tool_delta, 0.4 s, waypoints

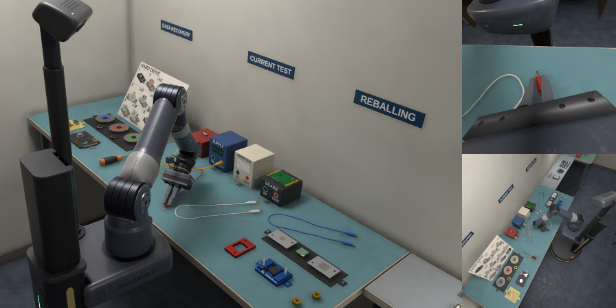R -170 1003 1516, -30 65 -70, -92 0 40, 11. Base. Camera 1018, 3 46 89, 100 -6 0

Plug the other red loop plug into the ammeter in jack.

R509500492500500500489
